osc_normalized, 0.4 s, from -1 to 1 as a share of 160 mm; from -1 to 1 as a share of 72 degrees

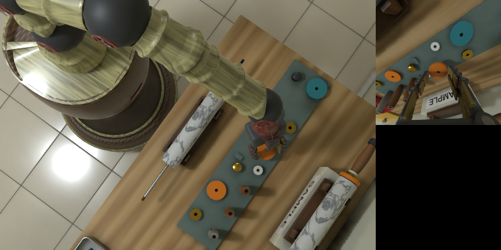R 614 61 77, 31 -15 -94, 52 86 3, 55. Base. Camera 467 -99 1352, -6 7 -100, 83 56 -1

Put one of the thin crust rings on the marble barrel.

[-0.145, -0.256, 0.141, 0.167, 0.102, -0.096, 0.29, 0.000, 0.000, 0.000]
